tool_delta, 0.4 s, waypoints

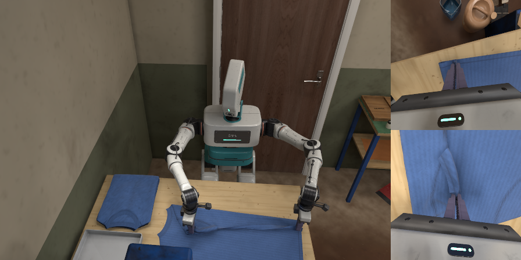R -53 1357 883, 0 100 0, -21 0 -98, 5. L 474 1356 888, 0 100 0, -20 0 -98, 4. Base. Camera 1387, -2 63 78, 100 3 0

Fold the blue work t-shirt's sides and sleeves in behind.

R500500502501500500502 L500500500500500499496 B500500500
